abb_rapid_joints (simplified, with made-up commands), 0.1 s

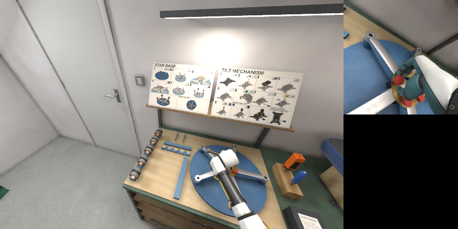R joints 3 22 92 -5 -68 48, 447 -428 112, 0 1 -100, 73 -68 0, 25, tips 6 26 123, 24 66 125, 3 67 124, -10 41 56, -22 41 52. Torso joints 437. Base. Head -13 35. Camera 78 -23 817, 80 -18 -58, -22 -98 0
MoveAbsJ [3.1,21.7,91.9,-4.6,-68.3,47.9], v10, fine, tool0;
g_MoveTo 24.7;
Set_thumb [6.3,26.4,123.0];
Set_index [24.1,65.7,125.2];
Set_middle [3.3,66.5,124.3];
Set_ring [-9.9,41.4,56.3];
Set_little [-21.9,41.4,51.6];
Set_torso [436.8];
Set_base [0.0,0.0,0.0];
Set_head [-12.7,35.2];

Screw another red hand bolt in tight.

MoveAbsJ [3.2,21.7,91.8,-4.7,-68.4,48.1], v20, fine, tool0;
g_MoveTo 34.1;
Set_thumb [13.3,24.4,124.0];
Set_index [23.1,70.7,125.2];
Set_middle [6.3,76.5,125.3];
Set_ring [-10.0,40.8,61.8];
Set_little [-20.9,39.4,57.6];
